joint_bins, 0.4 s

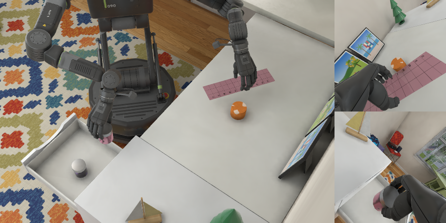R joints 96 21 -104 87 -136 85 -73, 615 -121 764, 9 -7 -99, 84 -54 11, 51, tips 14 13 125, 22 79 126, 4 79 125, -12 73 122, -27 75 109. L joints 13 57 11 111 47 -79 23, 475 463 802, 1 0 -100, -98 -20 -1, 58, tips 15 -10 124, 21 -82 125, 4 -84 125, -12 -78 122, -27 -80 109. Torso joints 181. Camera 1524 21 2121, -58 7 -81, 14 99 -1

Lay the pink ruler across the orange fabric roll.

138 95 137 110 141 124 104 96 129 128 127 128 128 128 128 128 128 128 128 128 128 128 128 178 122 87 89 146 140 83 114 128 128 128 128 128 128 128 128 128 128 128 128 128 128 128 128
